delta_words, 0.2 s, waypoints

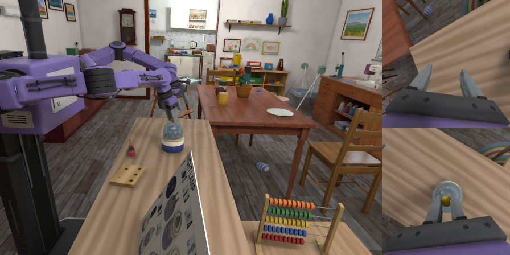R -69 387 1081, 26 94 24, 69 0 -73, 23. L -29 395 1339, 38 92 11, -49 31 -82, 68. Base. Camera 1328, 2 37 93, 100 -5 0

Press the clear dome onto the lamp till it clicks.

R down 6 close 23 L right 0
